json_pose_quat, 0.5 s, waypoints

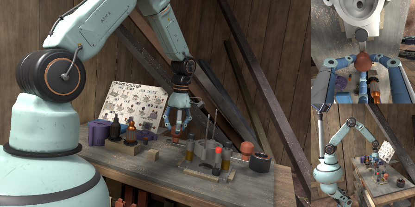R 398 -282 154, 0 0 -100, -62 79 0, 36, tips 0 -26 146, 23 13 146, -23 13 146. Base. Camera -543 -317 422, 97 13 -18, 15 -98 9
{"arm": {"position": [0.398, -0.282, 0.154], "rotation": [0.002, -0.328, 0.945, -0.001], "gripper": 0.036, "thumb": [0.000, -0.026, 0.146], "index": [0.023, 0.013, 0.146], "middle": [-0.023, 0.013, 0.146]}, "base": [0.000, 0.000, 0.000]}

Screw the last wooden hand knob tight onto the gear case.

{"arm": {"position": [0.398, -0.282, 0.153], "rotation": [0.001, 0.124, 0.992, -0.002], "gripper": 0.021, "thumb": [0.000, -0.008, 0.138], "index": [0.001, 0.000, 0.135], "middle": [-0.001, 0.000, 0.134]}}
